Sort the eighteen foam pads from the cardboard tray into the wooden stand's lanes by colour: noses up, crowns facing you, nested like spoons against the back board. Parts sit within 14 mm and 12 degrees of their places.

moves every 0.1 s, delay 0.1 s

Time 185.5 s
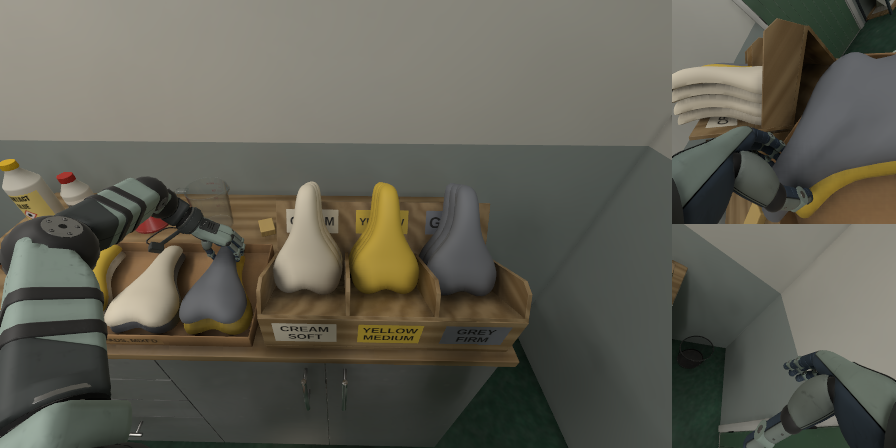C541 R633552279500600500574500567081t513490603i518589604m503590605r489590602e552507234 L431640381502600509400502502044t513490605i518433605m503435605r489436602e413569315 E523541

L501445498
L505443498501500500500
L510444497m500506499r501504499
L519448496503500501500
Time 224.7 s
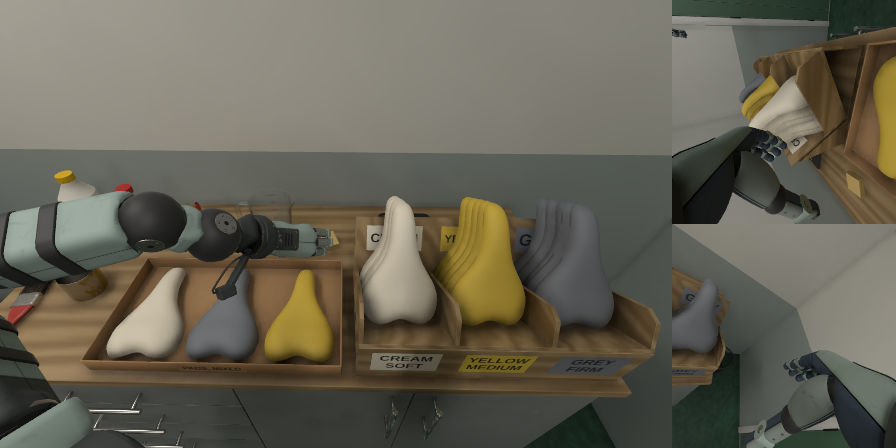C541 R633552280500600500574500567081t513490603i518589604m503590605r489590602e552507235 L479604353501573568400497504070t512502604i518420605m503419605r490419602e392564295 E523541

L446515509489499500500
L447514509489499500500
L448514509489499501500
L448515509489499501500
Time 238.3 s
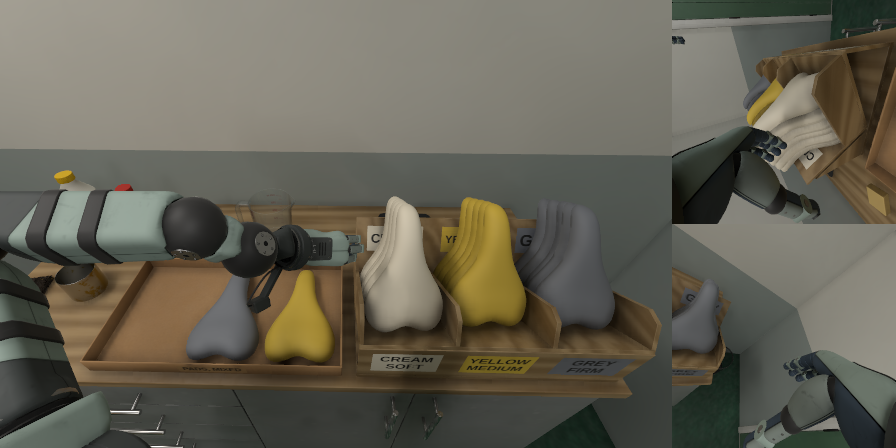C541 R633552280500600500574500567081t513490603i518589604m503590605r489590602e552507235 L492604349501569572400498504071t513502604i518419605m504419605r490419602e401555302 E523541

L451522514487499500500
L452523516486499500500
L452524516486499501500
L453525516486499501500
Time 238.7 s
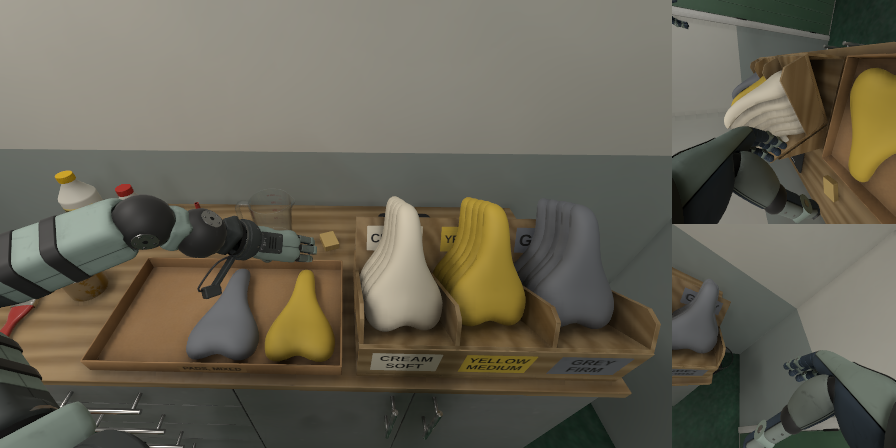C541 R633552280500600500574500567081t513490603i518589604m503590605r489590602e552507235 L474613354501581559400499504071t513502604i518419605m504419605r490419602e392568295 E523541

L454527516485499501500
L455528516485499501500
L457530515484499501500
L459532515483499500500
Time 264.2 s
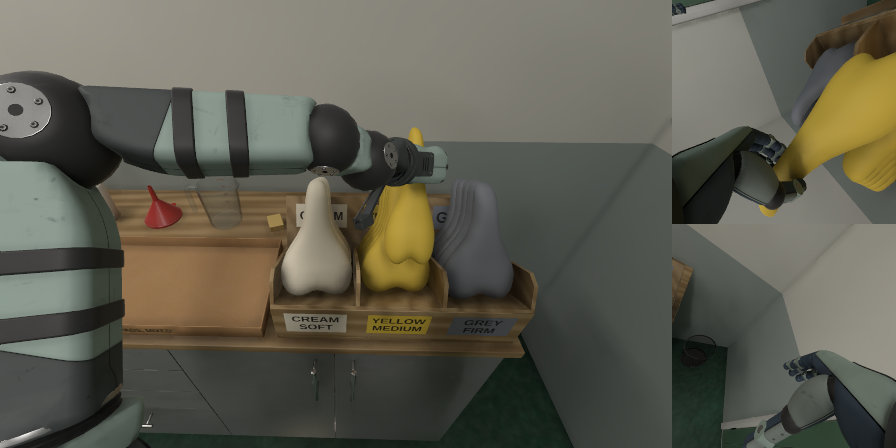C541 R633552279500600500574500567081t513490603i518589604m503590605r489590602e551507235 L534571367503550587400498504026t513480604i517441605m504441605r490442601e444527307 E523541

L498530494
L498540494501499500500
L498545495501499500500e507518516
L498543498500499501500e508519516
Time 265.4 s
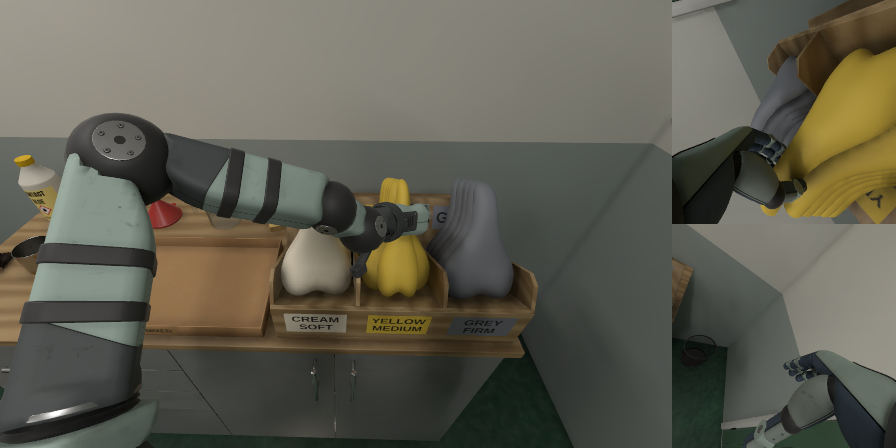C541 R633552279500600500574500567081t513490603i518589604m503590605r489590602e551507235 L533600369500549587400496502028t513481604i517440605m504441604r490442601e448538316 E523541

Lt500500499i500499500m500499500
Lt500502500i500497500m500497500r500497500
Lt500507500i500493500m500492500r500493500
Lt500512500i500490500m500489500r500489500
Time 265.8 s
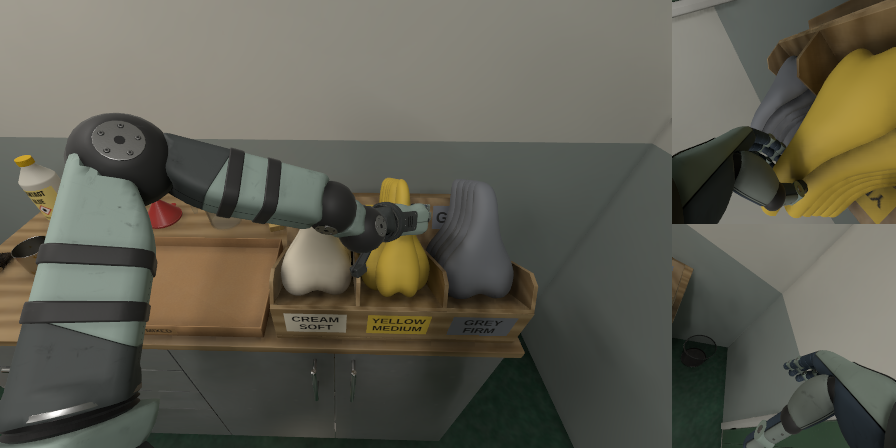C541 R633552279500600500574500567081t513490603i518589604m503590605r489590602e551507235 L533600369500549587400497502032t513482604i517438605m504439605r490440601e448538317 E523541

Lt500513500i500489500m500489500r500487501
Lt500512500i500489500m500490500r500488501
Li500494500
Lt500503500
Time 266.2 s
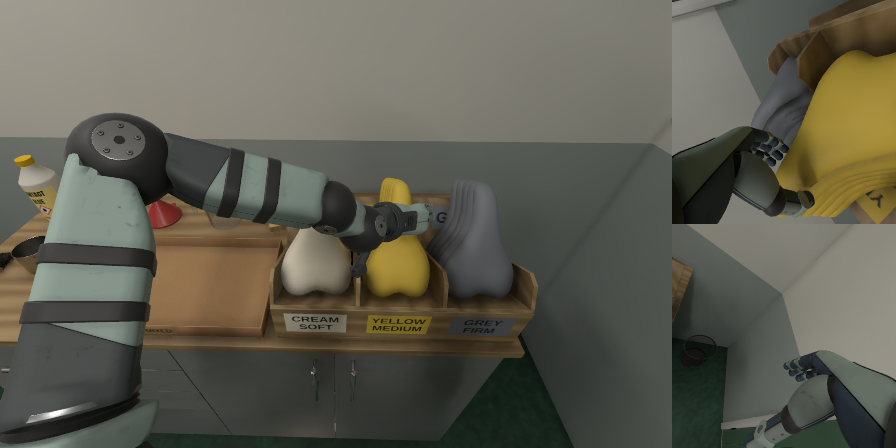C541 R633552279500600500574500567081t513490603i518589604m503590605r489590602e551507235 L533600369500549587400497502060t513497604i518424605m503425605r490424603e448538317 E523541

hold
hold
hold
L499493492t500502500i500498500m500498500r500498500
L498485486t500506500i500494500m500494500r500494500
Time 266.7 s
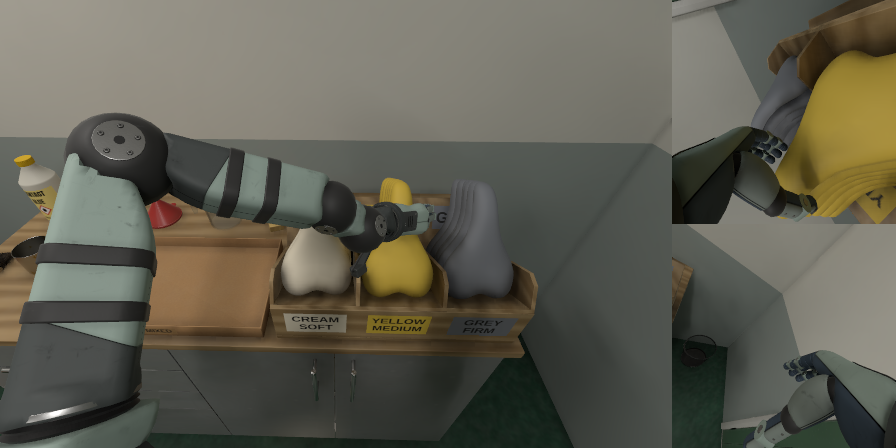C541 R633552279500600500574500567081t513490603i518589604m503590605r489590602e551507235 L533600369500549587400496502063t513499604i518423605m503423605r490422603e448538316 E523541

L491477480499500500500t500508500i500492500m500492500r500492500
L481473479497500500500
L464476488495500499500e459494487
L449484498494500499500e445506488
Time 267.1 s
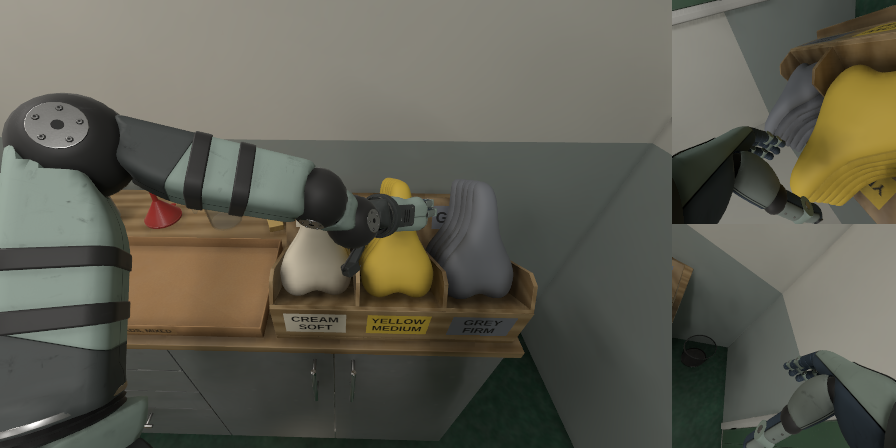C541 R633552279500600500574500567081t513490603i518589604m503590605r489590602e551507235 L525589362500552585400497502080t513507604i518414605m503415605r490414603e437532311 E523541

L442490504494500500500e440514486
L441492505494500500500e443519484
L443493505494499500500e446523482
L444494505494499500500
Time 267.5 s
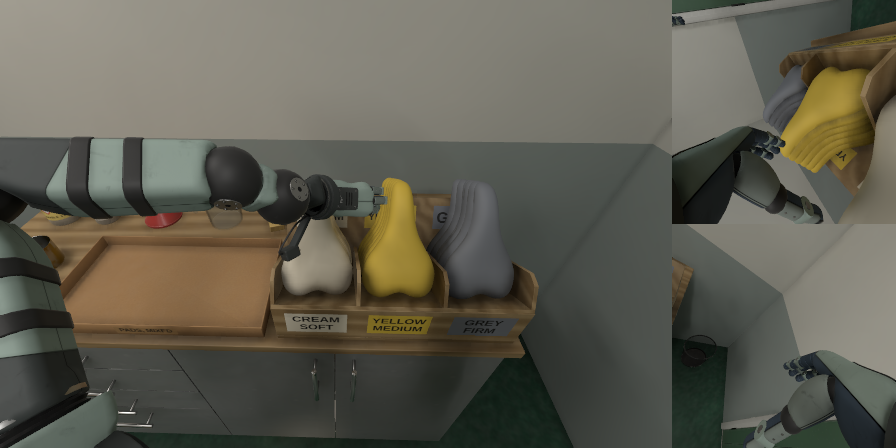C541 R633552280500600500574500568081t513490603i518589604m503590605r489590602e552507235 L504586363501559581400498502080t513507604i518414605m503415605r490414603e419537305 E523541

L444496504495500500500
L444496504495500500500e461541483
L444499505495500500500e468547487
L443502506494499500500e475545488
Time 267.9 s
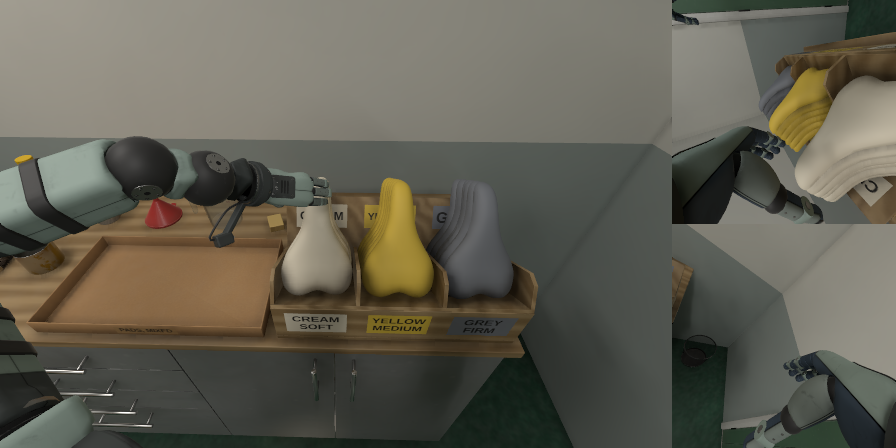C541 R633552280500600500574500567081t513490603i518589604m503590605r489590602e552507235 L480585365501565576400499503080t513507604i518414605m503415605r490414603e398551297 E523541

L443505506494499500500
L444508506494499500500
L448513505494499500500
L453519504494499500500
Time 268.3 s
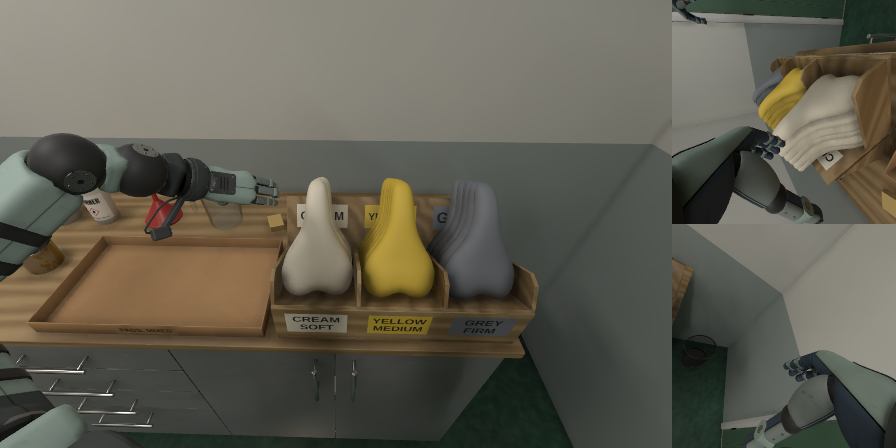C541 R633552280500600500574500567081t513490603i518589604m503590605r489590602e552507235 L454590368502572569400500502080t513507604i518414605m503415605r490414603e389572290 E523541

L468522503494500500500
L483521501495500501500
L495513500
L500504499
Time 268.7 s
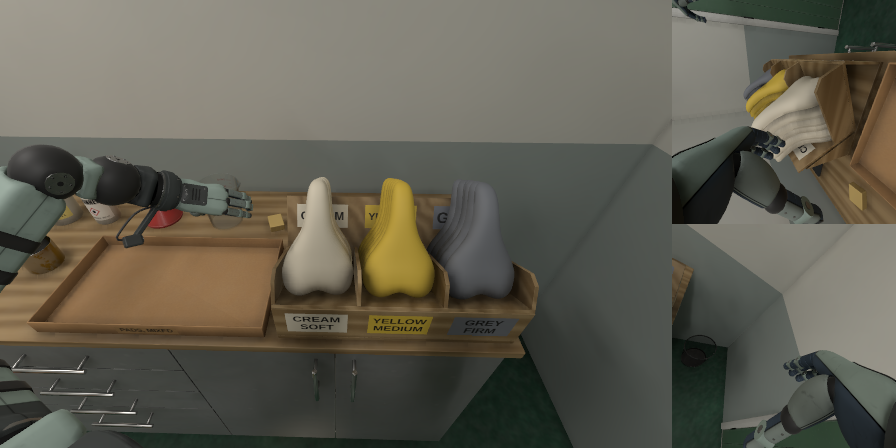C541 R633552280500600500574500567081t513490603i518589604m503590605r489590602e552507235 L444598369502577564400500502080t513507604i518414605m503415605r490414603e388576288 E523541

hold
hold
hold
hold
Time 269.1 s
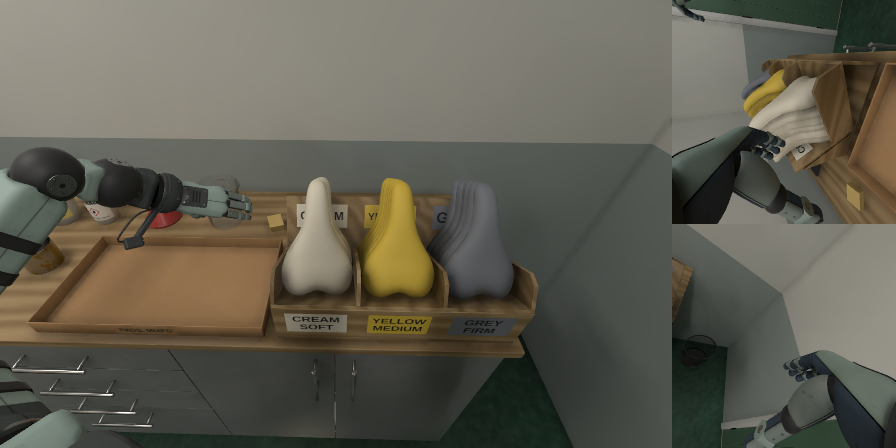C541 R633552280500600500574500567081t513490603i518589604m503590605r489590602e552507235 L444598369501577564400500502080t513507604i518414605m503415605r490414603e387577288 E523541

L501498499
hold
hold
hold
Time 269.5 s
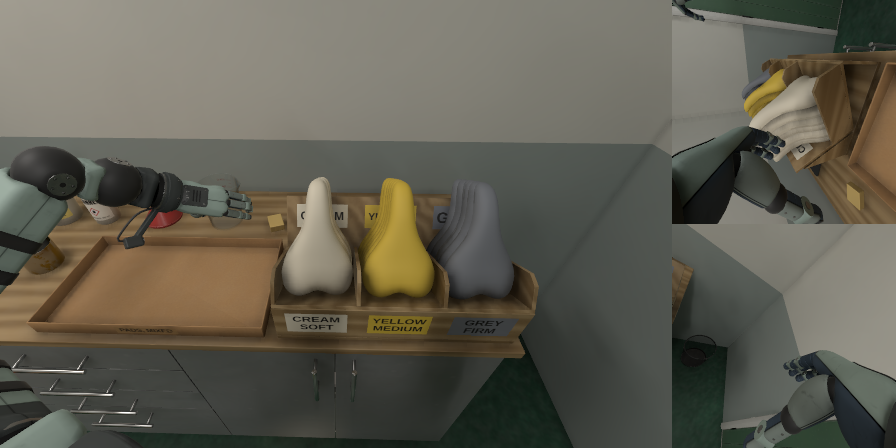C541 R633552280500600500574500567081t513490603i518589604m503590605r489590602e552507235 L444598369501577564400500502080t513507604i518414605m503415605r490414603e387576288 E523541

hold
hold
hold
hold
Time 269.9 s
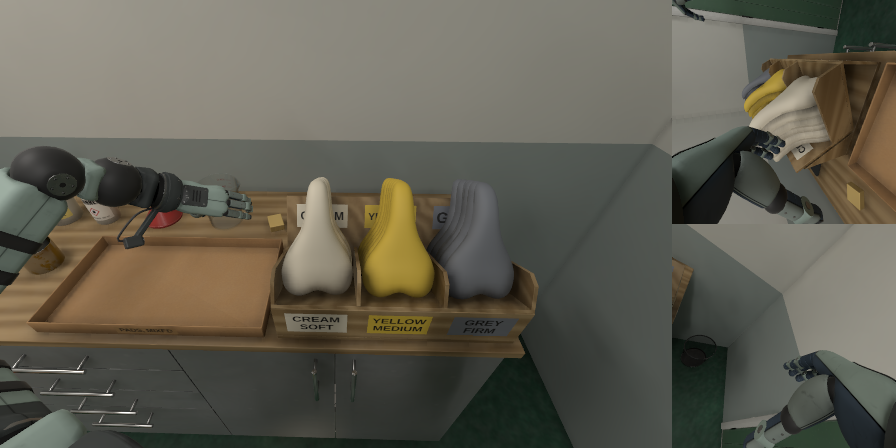C541 R633552280500600500574500567081t513490603i518589604m503590605r489590602e552507235 L444598369501577564400500502080t513507604i518414605m503415605r490414603e387576288 E523541

hold
hold
hold
hold
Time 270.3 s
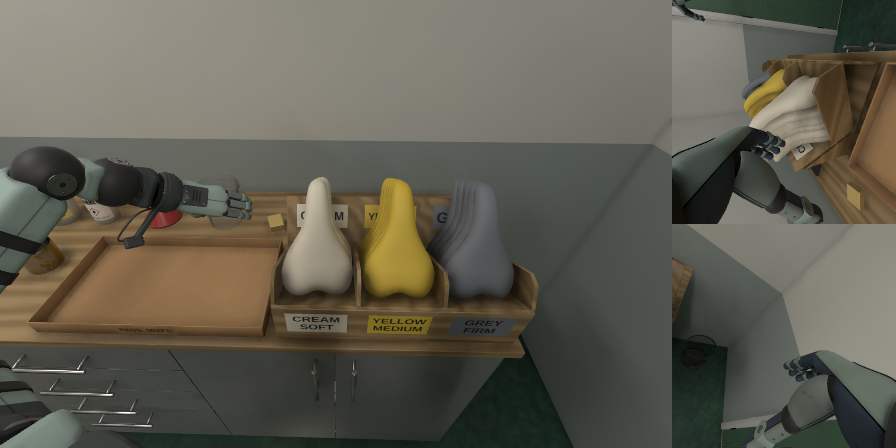C541 R633552280500600500574500567081t513490603i518589604m503590605r489590602e552507235 L444598369501577564400500502080t513507604i518414605m503415605r490414603e387576288 E523541

done
